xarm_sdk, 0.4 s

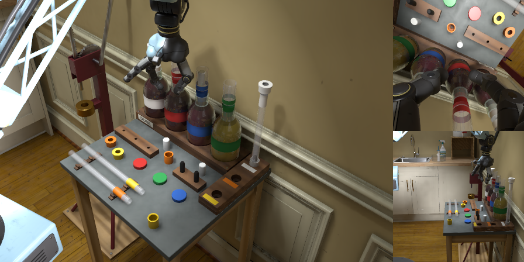R 771 26 252, 0 3 -100, -15 99 3, 34, tips 0 -29 176, 30 123 158, 0 28 178, -30 124 158. Camera -108 -548 935, 68 37 -63, 49 -87 1
arm.set_servo_cartesian([771.4, 25.9, 252.1, 178.1, 0.4, -171.7])
arm.set_gripper_position(188)
arm.move_thumb(0.0, -29.5, 175.6)
arm.move_index(30.3, 123.4, 158.0)
arm.move_middle(0.0, 27.5, 178.1)
arm.move_ring(-30.3, 123.9, 157.7)

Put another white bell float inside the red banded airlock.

arm.set_servo_cartesian([762.6, 36.5, 135.1, 177.9, 0.5, -185.5])
arm.set_gripper_position(187)
arm.move_thumb(0.0, -29.8, 175.6)
arm.move_index(30.3, 123.7, 157.7)
arm.move_middle(0.0, 27.5, 178.0)
arm.move_ring(-30.3, 124.3, 157.3)
